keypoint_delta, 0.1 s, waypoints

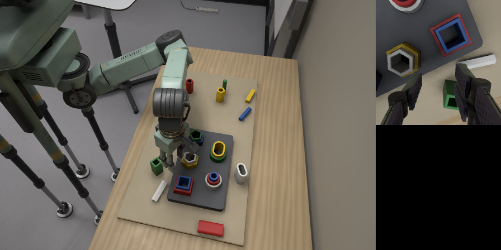R -39 700 420, 1 100 0, -64 0 -77, 42. Base. Camera 820, 0 79 62, 100 0 0

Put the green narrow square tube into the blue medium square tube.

R445511515505501493489500509 B501500500
